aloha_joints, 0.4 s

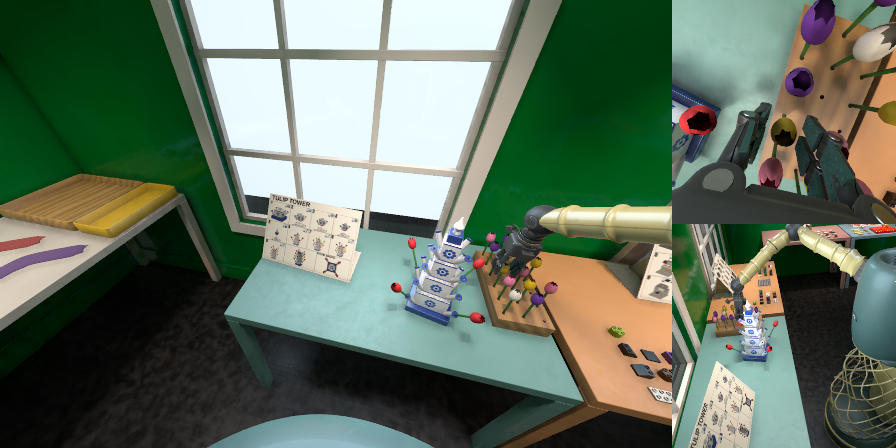R joints 118 42 32 87 -66 -50 26, 844 -404 155, 11 1 -99, 3 -100 -1, 44. Torso joints 651. Base. Camera 134 22 792, 76 21 -61, 27 -96 0
[2.061, 0.732, 0.565, 1.517, -1.143, -0.875, 0.446, 0.39, 0.651, 0.000, 0.000, 0.000]

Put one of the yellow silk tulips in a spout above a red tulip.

[2.046, 0.731, 0.563, 1.516, -1.152, -0.857, 0.450, 0.39, 0.650, 0.000, 0.000, 0.000]
